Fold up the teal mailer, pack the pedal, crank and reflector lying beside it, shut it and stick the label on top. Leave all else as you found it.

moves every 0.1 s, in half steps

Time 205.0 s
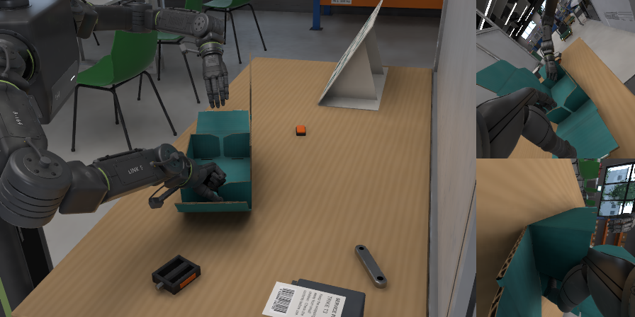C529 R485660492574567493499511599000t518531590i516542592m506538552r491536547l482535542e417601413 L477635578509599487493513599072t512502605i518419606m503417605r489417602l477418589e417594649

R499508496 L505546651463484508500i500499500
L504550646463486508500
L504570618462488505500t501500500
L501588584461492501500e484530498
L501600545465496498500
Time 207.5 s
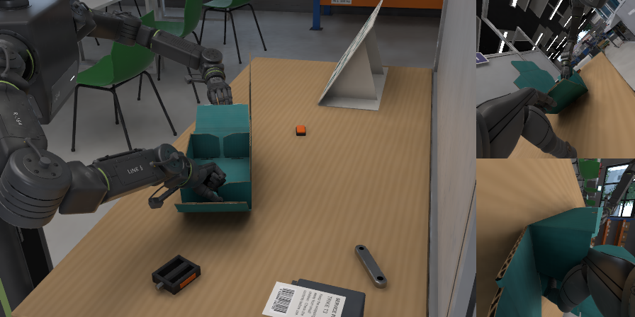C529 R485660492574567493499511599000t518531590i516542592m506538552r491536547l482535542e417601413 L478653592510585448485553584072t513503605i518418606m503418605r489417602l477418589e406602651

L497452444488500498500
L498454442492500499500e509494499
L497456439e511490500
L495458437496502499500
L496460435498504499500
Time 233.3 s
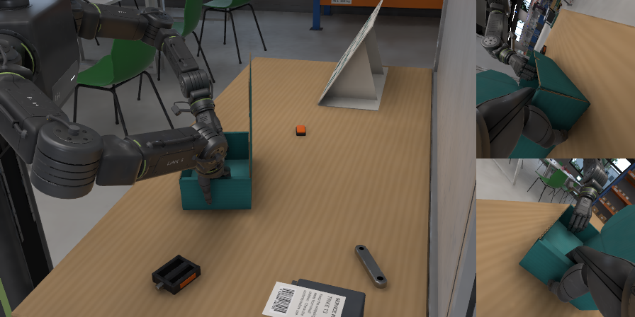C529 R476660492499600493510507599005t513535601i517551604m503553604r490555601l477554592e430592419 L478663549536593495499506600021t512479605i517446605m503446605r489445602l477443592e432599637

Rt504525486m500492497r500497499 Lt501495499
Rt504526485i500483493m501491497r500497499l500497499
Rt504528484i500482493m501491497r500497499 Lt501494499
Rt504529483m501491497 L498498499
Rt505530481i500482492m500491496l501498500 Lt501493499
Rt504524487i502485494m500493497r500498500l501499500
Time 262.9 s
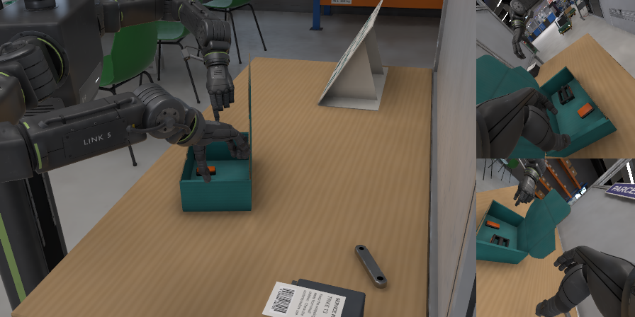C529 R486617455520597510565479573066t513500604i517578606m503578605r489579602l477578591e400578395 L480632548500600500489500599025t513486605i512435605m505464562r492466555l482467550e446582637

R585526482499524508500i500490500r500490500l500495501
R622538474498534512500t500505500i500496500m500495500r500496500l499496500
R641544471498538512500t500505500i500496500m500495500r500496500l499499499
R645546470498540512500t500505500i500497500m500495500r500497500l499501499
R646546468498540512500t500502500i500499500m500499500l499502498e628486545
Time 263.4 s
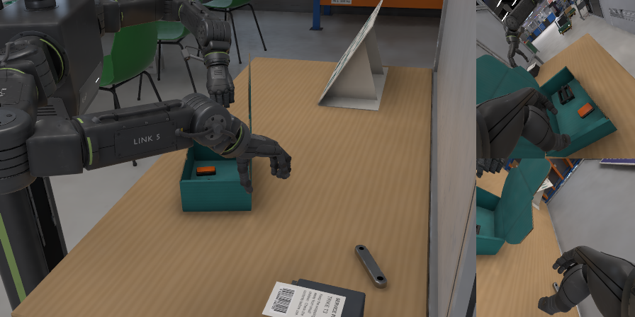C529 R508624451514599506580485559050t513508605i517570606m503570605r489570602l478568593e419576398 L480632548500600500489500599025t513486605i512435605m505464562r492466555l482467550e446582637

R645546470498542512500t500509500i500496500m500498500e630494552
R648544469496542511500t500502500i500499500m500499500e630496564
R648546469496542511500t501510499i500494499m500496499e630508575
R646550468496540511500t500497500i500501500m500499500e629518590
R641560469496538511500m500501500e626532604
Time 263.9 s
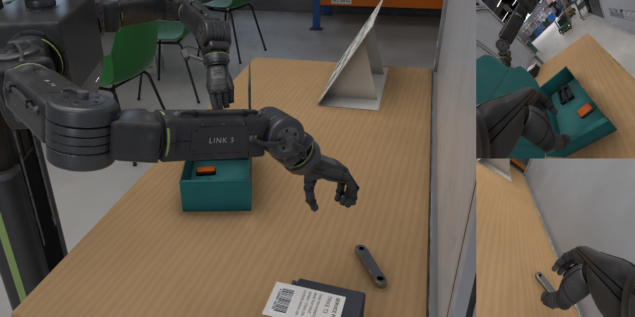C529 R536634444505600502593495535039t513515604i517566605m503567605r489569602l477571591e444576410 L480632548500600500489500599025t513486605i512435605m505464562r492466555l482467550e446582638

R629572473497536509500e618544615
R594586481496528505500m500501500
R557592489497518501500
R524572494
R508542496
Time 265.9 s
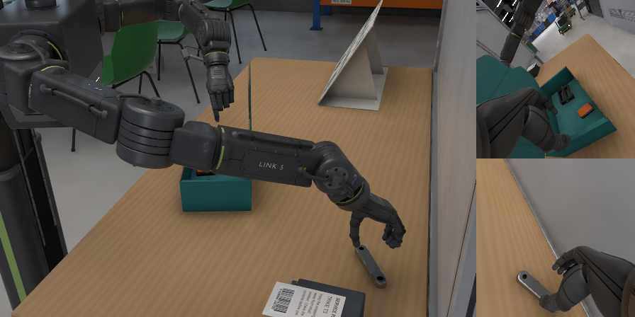C529 R554652441500600500598500519046t513510605i517568606m503569605r489569602l477571591e460586428 L480632549500600500489500599025t513486605i512435605m505464562r492466555l482467550e446581638

R498526495
R496538492499502502500
R498542493
R497542497
R498540499
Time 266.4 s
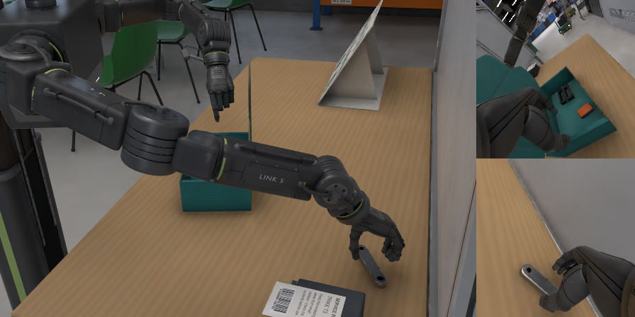C529 R554659439499600500598501518046t513510605i517568606m503569605r489569602l477571591e461591430 L480632548500600500489500599025t513486605i512435605m505464562r492466555l482467550e446581638

R496536501
R496530499
hold
hold
hold
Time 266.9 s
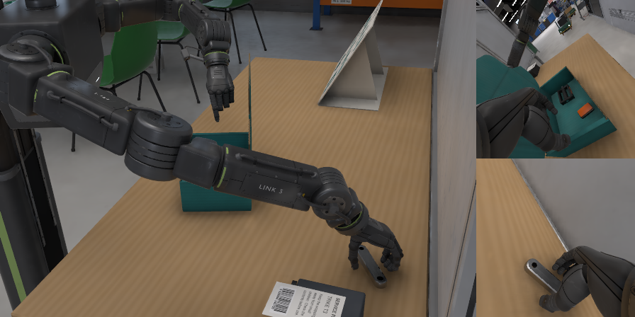C529 R554664439499600500598501518046t513510605i517568606m503569605r489569602l477571591e462595433 L480632549500600500489500599025t513486605i512435605m505464562r492466555l482467550e446581638

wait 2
Rt500505500i500495500m500495500r500495500l500493500
hold
Rt500505500i500495500m500495500r500495500l500494500
Rt500504500i500494500m500495500r500494500l500494500
Rt500504500i500494500m500495500r500494500l500494500
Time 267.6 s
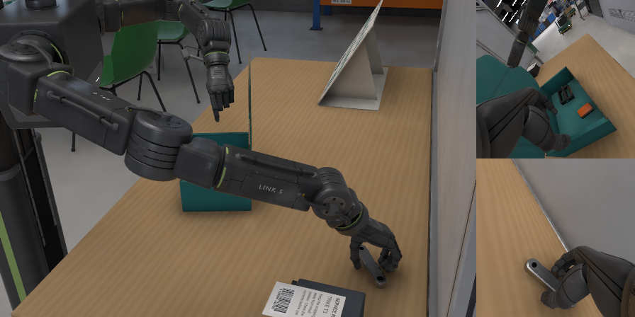C529 R554664439499600500598501518036t513515605i517563606m503563605r490563603l477564591e462595433 L480632549500600500489500599025t513486605i512435605m505464562r492466555l482467550e446581638

Rt500504500i500494500m500495500r500494500l500494500
Rt500505500i500494500m500495500r500494500l500495500
Rt500505500i500494500m500495500r500494500l500495500
Rt500505500i500493500m500495500r500494500l500495500
Rt500501500i500498499m500495500l500495500
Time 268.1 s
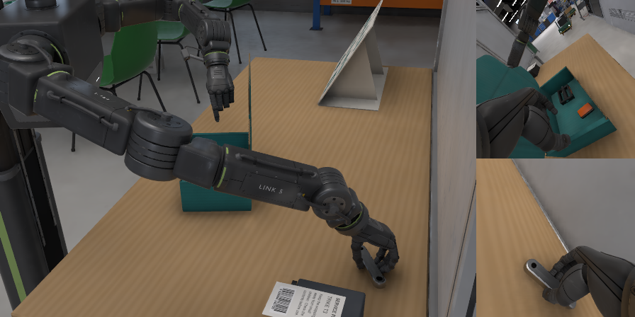C529 R554664439499600500598501518022t513520605i517554606m503555605r489554603l477554591e462595433 L480632549500600500489500599025t513486605i512435605m505464562r492466555l482467550e446581638

Rm500495500r500500499l500495500
Rt500505499i500496499m500500499r500498499l500496500
Rt501514497i500492499m500499499
Rt501522494i500488497m500497498
Rt502526491i499486495m500494498r500497499
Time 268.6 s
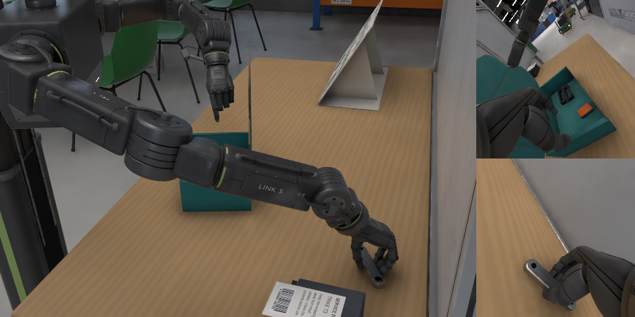C529 R554664439499600500598501518020t513520605i518552606m503553605r489552602l477548591e462595433 L480632549500600500489500599025t513486605i512435605m505464562r492466555l482467550e446581638

Rr501496499
Ri499485495l500499500
Rm501494498
hold
hold
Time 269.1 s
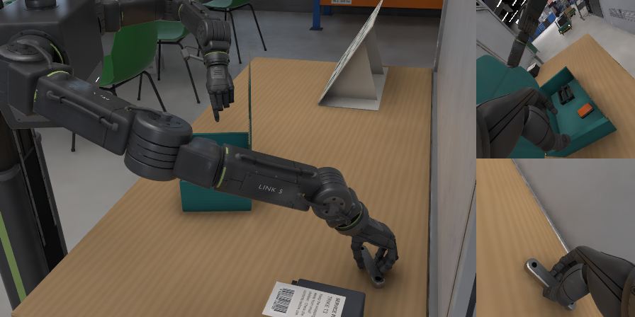C529 R554664439499600500598501518019t513522605i517553606m503553605r490552603l477547591e462595433 L480632549500600500489500599025t513486605i512435605m505464562r492466555l482467550e446581638

R497476501
R495450502
R491414501e488440464
R482390502
R455388501500502500500t500523492i500483494r500495498
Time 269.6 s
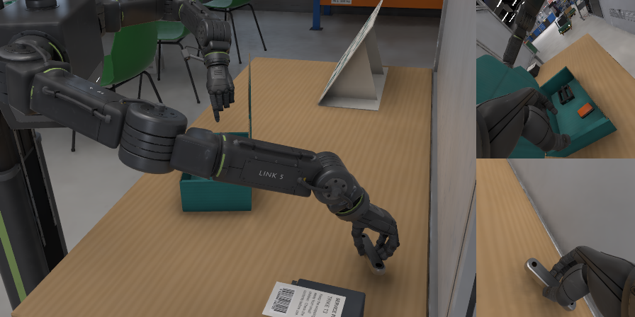C529 R554654439500600500598500518018t514522605i517553606m504553605r490552603l477547591e460587428 L480632548500600500489500599025t513486605i512435605m505464562r492466555l482467550e446582638

R425402500500504500500
R396422500500506500500
R379438500502508501500
R369450503502508501500
R367456502502510501500
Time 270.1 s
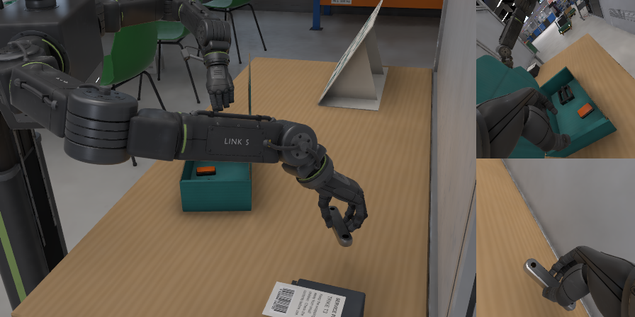C529 R536639439500600499599500514019t514521605i519552606m504552605r490552602l477547591e445575411 L480632548500600500489500599025t513486605i512435605m505464562r492466555l482467550e445582638

R366456504501508503500e396484436
R373458503501508503500e403488450
R408470502501506503500
R445484503
R478492503
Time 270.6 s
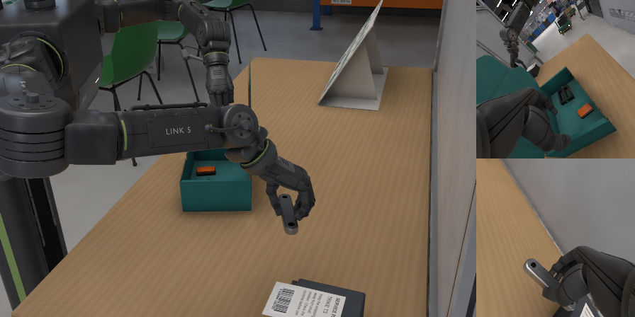C529 R516632439501600500600499509019t514521605i519552606m504552605r490552602l477547591e427573401 L480632548500600500489500599025t513486605i512435605m505464562r492466555l482467550e446582638

hold
hold
hold
B499500500
B492500499
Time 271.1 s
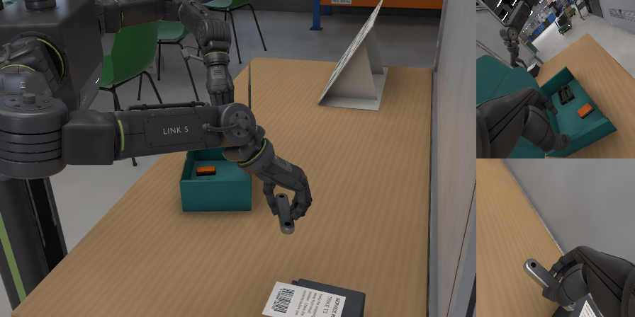C529 R514632439500600500600500508019t514521605i519552606m504552605r490552602l477547591e427573400 L480632548500600500489500599025t513486605i512435605m505464562r492466555l482467550e446582638

B479500499
B464500498
B451500497
B442500496
B438500495
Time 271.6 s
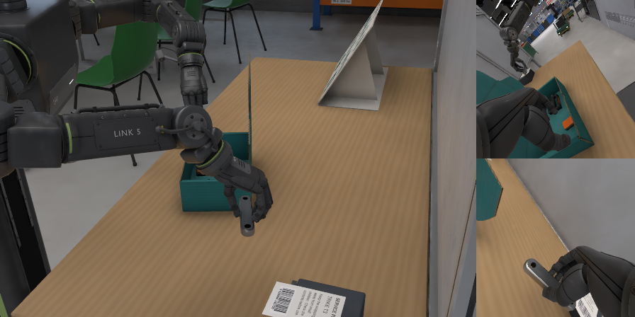C529 R497632438500600500600500508019t514521605i519552606m504552605r490552602l477547591e405573400 L464632548500600500490500599025t513486605i512435605m505464562r492466555l482467550e427582637

B439500495
B445500496
B454500497
B467500498
B482500499
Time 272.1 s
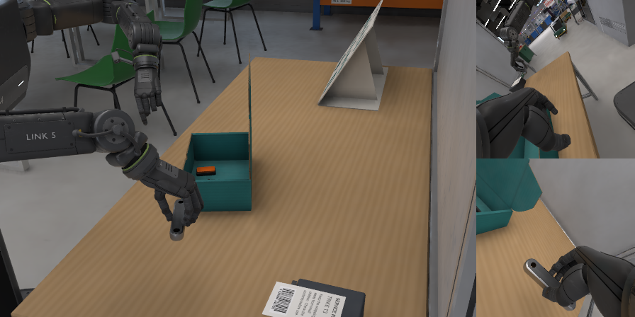C529 R466632437500600500600500506019t514521605i519552606m504552605r490552602l477547591e379573400 L434632547501600500491500600025t513486605i512435605m505464562r492466555l482467550e403582637

hold
hold
hold
hold
hold
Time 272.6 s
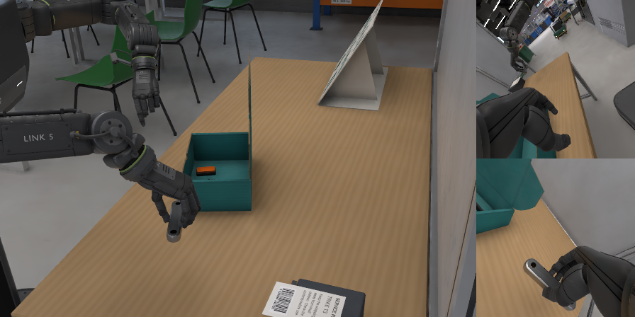C529 R466632437499600500600501506019t514521605i519552606m504552605r490552602l477547591e377573400 L434633547500600500491500600025t513486605i512435605m505464562r492466555l482467550e401582637

hold
hold
hold
hold
hold
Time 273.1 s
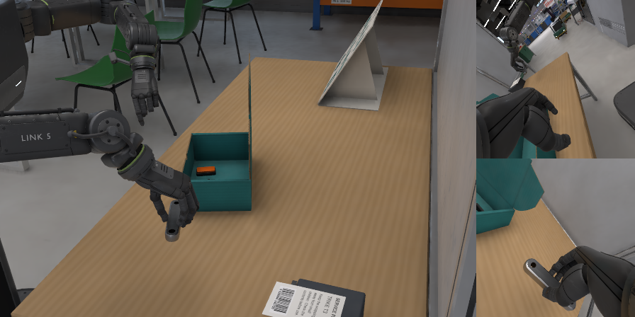C529 R466632437499600500600501506019t514521605i519552606m504552605r490552602l477547591e377573400 L434632547500600500491500600025t513486605i512435605m505464562r492466555l482467550e401582637

R499498508t499524492 L501498504
R508500548 L517492519497492497500
R519504592500502500500 L536484535495484496500
R529506630500504500500 L550478548494476493500
R533506648e606488560 L556476557492474493500
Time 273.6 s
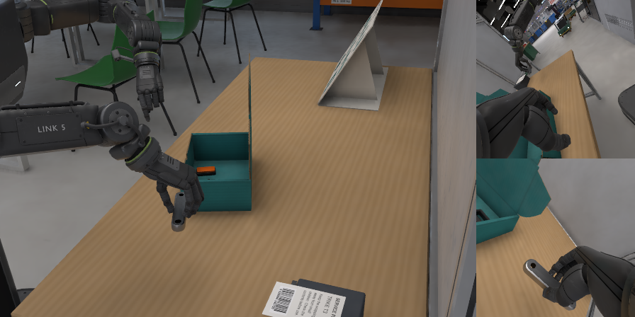C529 R467633444499600500600501506019t513521605i519552606m504552605r489552602l477547591e384572403 L437631550502600498487502599025t513486605i512435605m505464562r492466555l482467550e399582639

R533506655500504500500e612490573 L557476559492472493500
R533506655501504498500e610490583 L558476557492474493500
R533506655501504498500e607494592 L560476558492474493500
R533506655501504498500 L560476556495474492500
R534506653501504498500 L560474556493472491500
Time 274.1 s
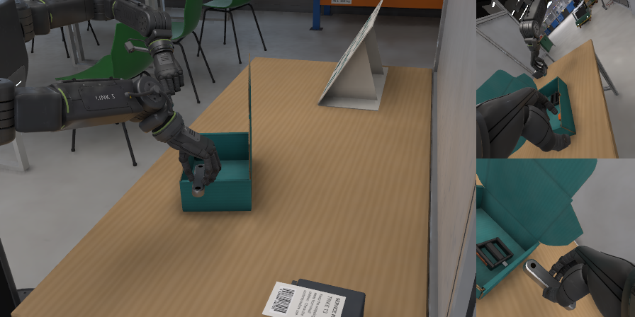C529 R475634477499600500600501502019t513521605i519552606m504552605r489552602l477547591e405571419 L450626562507600493468509594025t513486605i512435605m505464562r492466555l482467550e393581643

R533506655501504498500 L559474555493472491500
R531506654501504498500e580508625 L559474555492472493500
R531506654501504498500e574512636 L559474555494474493500
R532506652501504498500e562510640 L559474555493472491500
R534506653501504498500e551516646 L559474555493472491500e490490503
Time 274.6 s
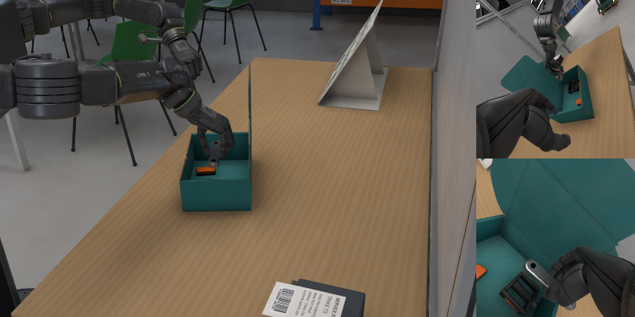C529 R482636507500600500600500499019t513521605i519552606m504552605r489552602l477547591e421572444 L462621573513599490452515586025t513486605i512435605m505464562r492466555l482467550e389580645

R534508651501504498500e541520651 L559476555493472491500
R531506643501504498500 L555474552494474493500
R522504604 L539482538496482494500
R510502559501502498500
L506494507
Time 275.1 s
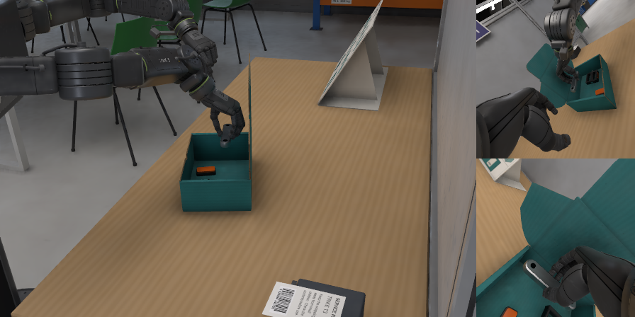C529 R487638531499600499600501497019t513521605i519552606m504552605r489552602l477547591e426576468 L472618582519598489440520578025t513486605i512435605m505464562r492466555l482467550e388579645

Rt501524492i497484493r501495498 L501496498501498498500
hold
hold
Ri501485495
hold
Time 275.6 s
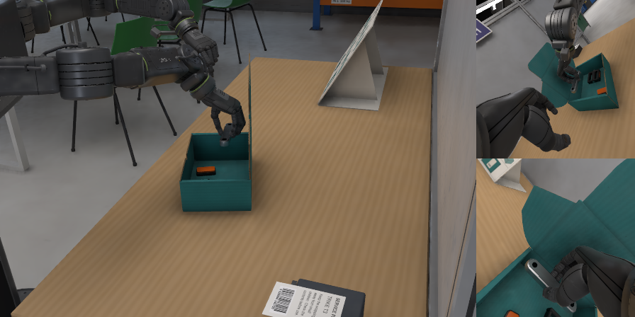C529 R488638533500600500600500497019t513521605i516552606m504552605r490551602l477547591e426576469 L473617582520597489440521577025t513486605i512435605m505464562r492466555l482467550e388579645

L497498497
R499498496 L496498494
R499498496
hold
hold
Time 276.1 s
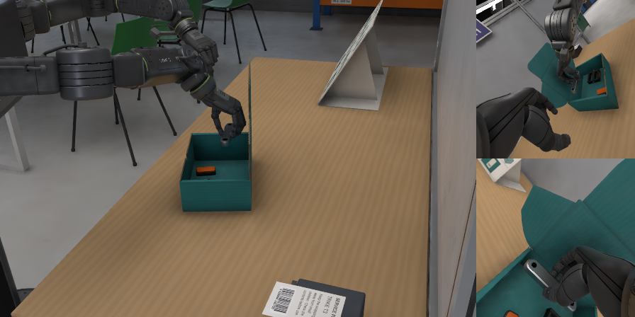C529 R488638533500600500600500497019t513521605i517552606m504552605r490551602l477547591e426576469 L472617582520597489440521577025t513486605i512435605m505464562r492466555l482467550e388579645

hold
R498526495
R498556495
R498582495
R497590497
R497586497e496546518
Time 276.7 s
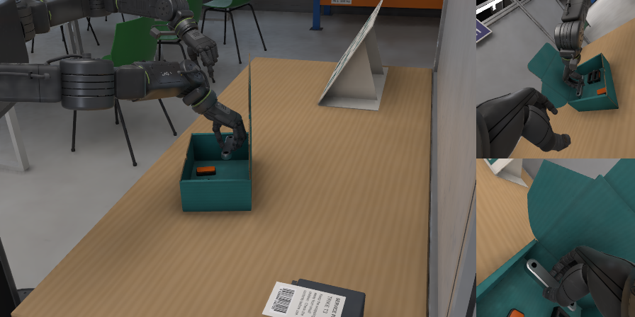C529 R488648532500600500600500497019t513521605i517552606m504552605r490551602l477547591e426582470 L472617582520597489440521577025t513486605i512435605m505464562r492466555l482467550e388579645

R497576497
R497564497
R496552499i499484494r500497499
R496542499
R496530499
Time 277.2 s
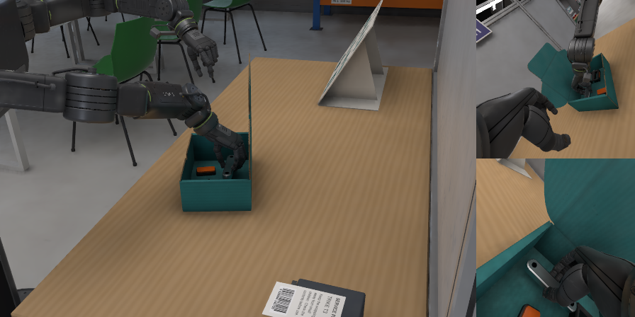C529 R488661532500600500600500497019t513521605i516552606m504552605r490551602l477547591e425590473 L472617582520597489440521577025t513486605i512435605m505464562r492466555l482467550e388578645

R499518497
hold
hold
R496502499
hold
hold
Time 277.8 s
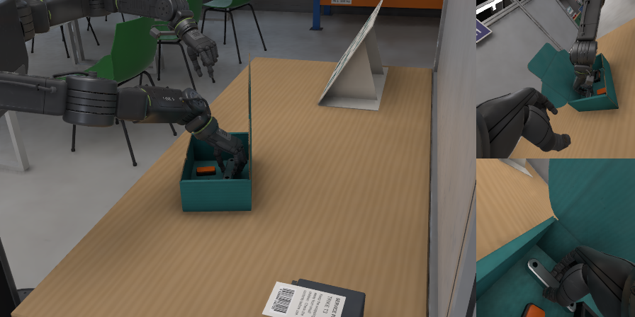C529 R488663532500600500600500497019t513521605i516552606m504552605r490551602l477547591e425591474 L472617582520597489440521577025t513486605i512435605m505464562r492466555l482467550e388579645

Rt500519495i501488496m500496499r500498499
Rt500506499i500496499m500499500r500499500
Rt500499500i500501500m500501500r500501500l500501500
Rt500499500i499501500m500501500r500501500l500502500
Rt500499500i500502500m500502500r500502500l500503500
Rt500498500i500502500m500502500r500503500l500503500
Rt500495499i500507499m500505499r500507500l500507500
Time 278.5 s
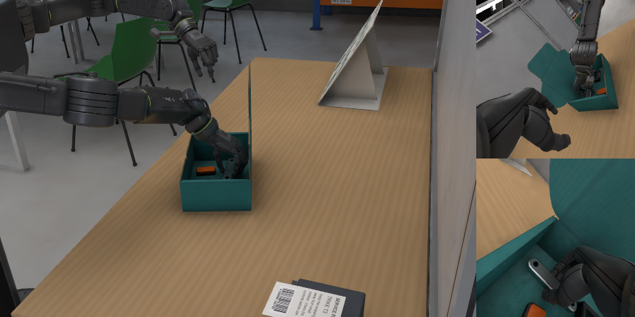C529 R488664532500600500600500497025t513518605i516555606m504555605r490554602l477551591e425591474 L472617582520597489440521577025t513486605i512435605m505464562r492466555l482467550e388579645

Ri501510499m500507500r500509500l500511501
Rt500498500i501507499m500506500l500510501
Rt500501500i501502500l500508500
Ri501499500
Rm500501500
hold
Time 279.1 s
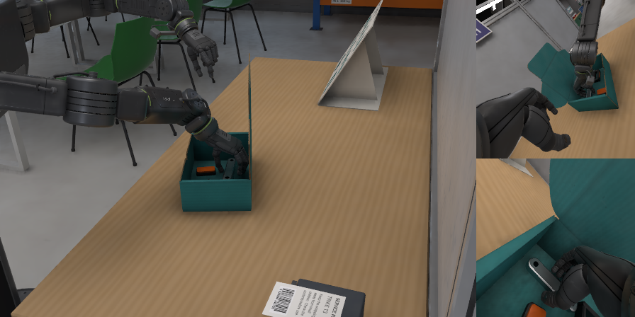C529 R488664532500600500600500497034t513516604i517563605m504562605r490562602l477564592e425591474 L472617582520597489440521577025t513486605i512435605m505464562r492466555l482467550e388578645

hold
R499488497 L509476482496496501500t500499500i500501500
R499478497 L517454464494490500500t501493499i501507499
R499464497 L527436450491486501500t500498500i500502500
R499456497 L529428445489484500500t500495500i500504500
R499448497 L529428443489484500500t500488498i501512498m500500498r500500498l500500498
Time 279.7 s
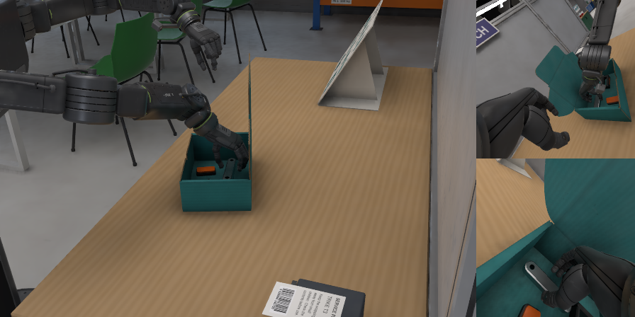C529 R488660532500600500600500497034t513516604i518562605m504562605r490562602l477564592e426589472 L476610576520597486435524572019t513483604i513438605m505464562r492466555l482467550e393577643

R498446499 L528430446489486500500t500497500i500504500m501500500r499500500l501500500
R498458499e503474497 L520448458492490499500t500504500i500497500m500500501r500500501l500500501
Li499493501
R497490497
hold
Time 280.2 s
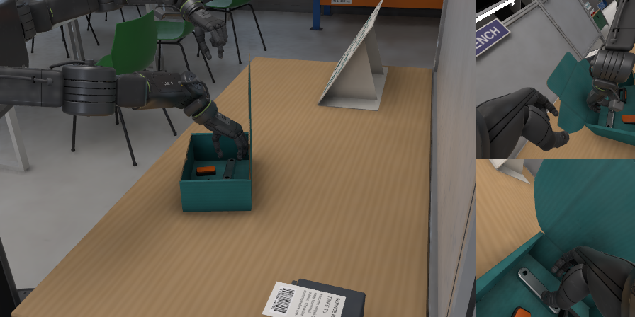C529 R488653532500600500600500497034t513516604i518562605m504562605r490562602l477564592e426585471 L480601569521596483431527567019t513482604i513439605m505464562r492466556l482467550e398574639

hold
hold
R489498494500478500500t499503500i500498500m500497500r500498500l500498500 L505484485498496499500
R481498489501456498500t499505500i500495500m500495500r500495500l500495500 L513468471496492501500
R476498485501436496500m500495500 L521456459493488502500
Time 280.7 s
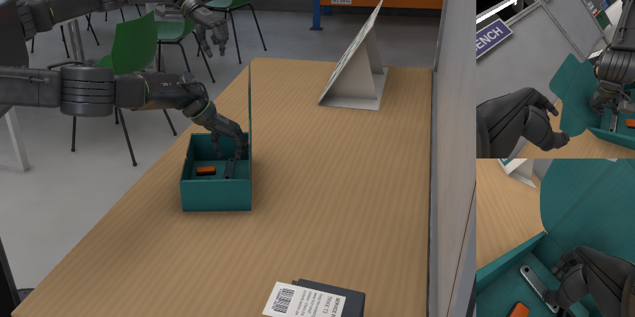C529 R487653532501600500600499510027t512519604i518559605m504559605r490559602l477561592e426584468 L481598567521596482429528565019t513483604i513439605m505464562r492466556l482467550e399574638

R473498481499428496500t500504500i500495500m500495500r500495500l500495500e494488434 L524454451491486501500
R471498481499426496500t500504500i500495500m500496500r500496500l500496500e493486438 L526456448491486501500e535480468
R470498483499426496500t500504500e491484443 L527458448489486500500e536478464
R470496483501426496500i500499500e491484450 L528460446489486500500
R470498483501426496500t501509498i500496499m500497499e492484459 L529464445489484500500
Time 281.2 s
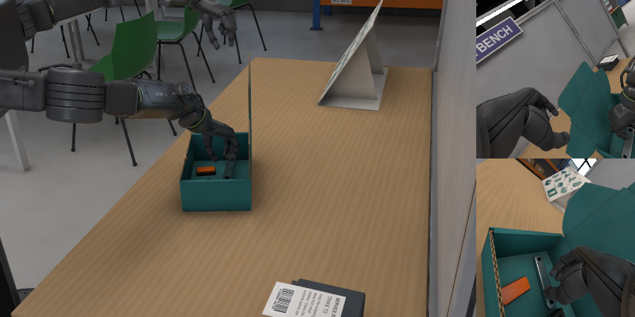C529 R481653528503600500583497556017t513525604i517554605m504554605r490554602l477556592e425581456 L487590557522595477423531556019t513483604i513439605m505464562r492466556l482467550e406570632

R471500481501426496500t500501500i500499500m500499500 L529472443489484500500
R473498481500426494500i500501500 L530478441487484500500
R473500481500426494500i500502501 L531484439488484498500
R474500484500426494500m500501500 L533486438488482498500
R473502486501426496500 L532490437487482500500
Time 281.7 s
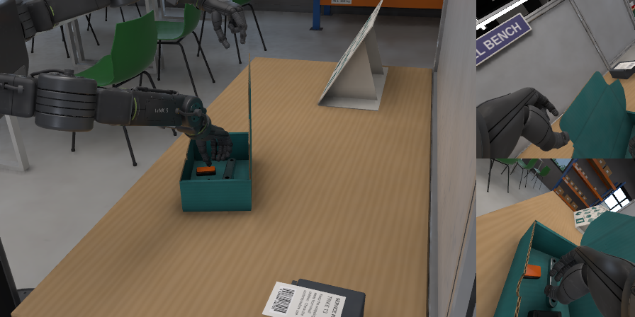C529 R477653525506600501550496586015t513526604i518554606m504553605r490554602l477556592e423581449 L493587547524593473418534545019t513483604i513439605m505464562r492466556l482467550e413567624

R474506484501426496500 L533494438487482500500
R475518487501436496500 L532496437487482500500
R481530489501452496500 L530496441489484500500e531494445
R485528495501470498500 L522496457492488499500
L511496474
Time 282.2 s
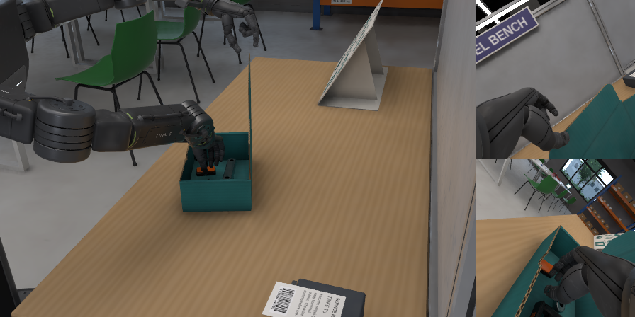C529 R473657523507600504513495599016t512525604i518554606m504554605r490554602l477556592e421592446 L500586535527591469413537533019t513483604i513439605m505464562r492466556l482467550e420567614

hold
hold
hold
hold
R498508499 L498520499
R498518499 L500538500
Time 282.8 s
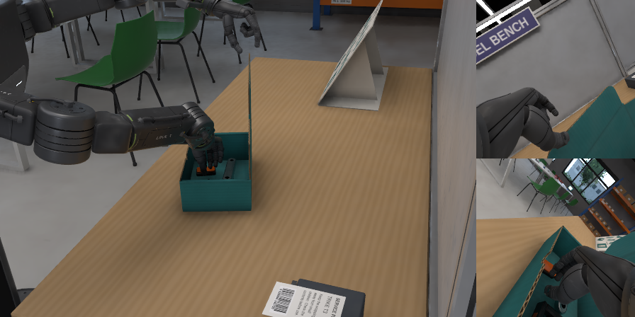C529 R473658523507600505510495599016t512525604i518554606m504554605r490554602l477556592e420594447 L501586534528591468413538532019t513483604i513439605m505464562r492466556l482467550e420567612

R498528499 L500556500
R497532501 L502556501
R497532501 L500544500
R496528501
R496520501e499510508
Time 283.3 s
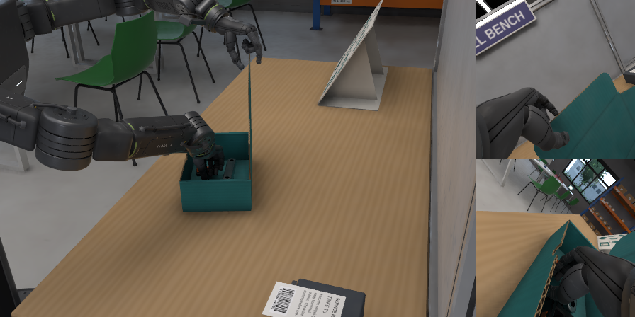C529 R473664523507600505510495599016t512526604i518554606m504554605r490554602l477556592e420597448 L502595534527591468413538532019t513483604i513439605m505464562r492466556l482467550e421572613

Re500504506
hold
R498510499
Rt501499501
hold
Rt501498501
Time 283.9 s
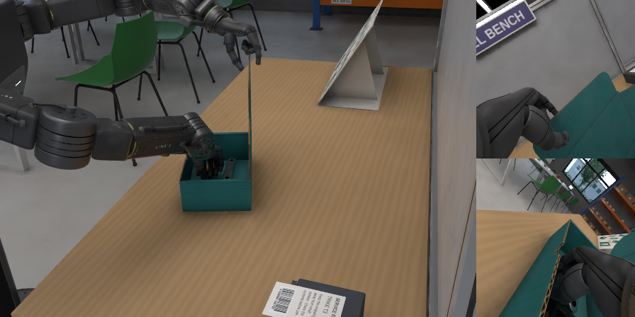C529 R473664523507600504511495599015t512526604i518554606m504554605r490554602l477556592e420597449 L501596534528591468413538532019t513483604i513439605m505464562r492466556l482467550e421572613

hold
L499500502
hold
L501500503
Rt502497501
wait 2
Lt500498500i500502500
L498498499t500495500i500505500
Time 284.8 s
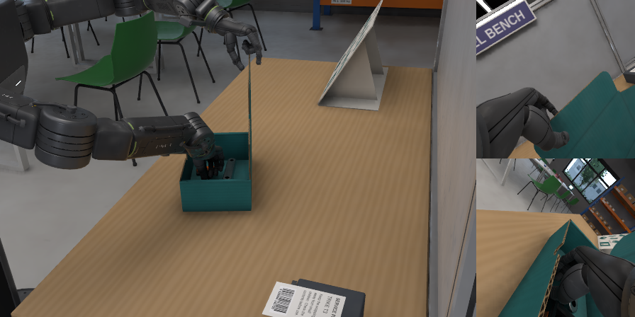C529 R473664523507600504511495599016t512526604i518554606m504554605r490554602l477556592e420597449 L502596534528591468413538532018t513482604i513440605m505464562r492466556l482467550e421572613

hold
Rt502497501 Lt500496500i500505500
Rt502496501 Lt500497500i500505500
Lt500497500i500505500
Lt499497500i500505500
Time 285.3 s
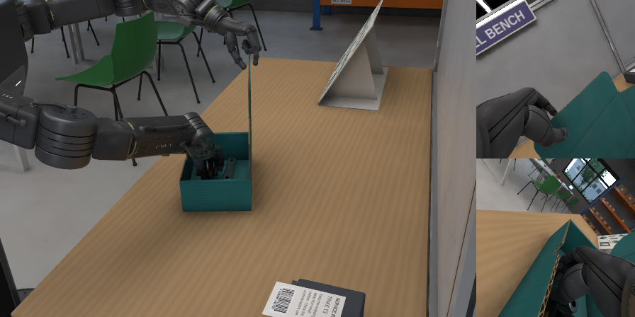C529 R473664523507600504511495599016t513525604i518554606m504554605r490554602l477556592e420597449 L501596534528591468413538532009t513477604i513446605m505464562r492466556l482467550e421572613

Lt500497500i501505500
Lt500497500i501505500
Lt500497500i500505500
Lt500496500i500505500
Li501505499
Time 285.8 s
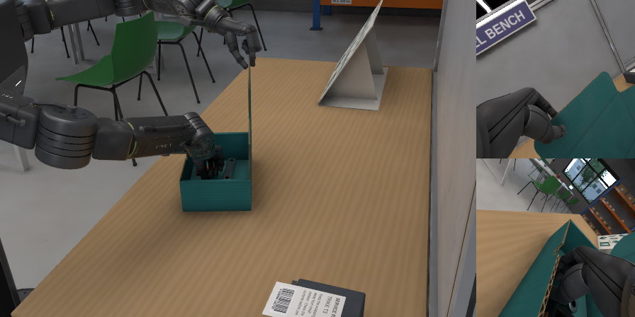C529 R473664523507600504511495599016t513525604i518554606m504554605r490554602l477556592e420597449 L501595534528591468413538532000t513471604i514454606m505464562r492466556l482467550e421572613

Rt502496501 Lt500496500i501504499
Lt500499500i500502500
Lt501489496i502511496m500500499r500500499l500500499
Lt502479491i504522489m500500497r500500497l500500498
Lt503473486i505528483l501500498
Li505525484m500500497l501500498
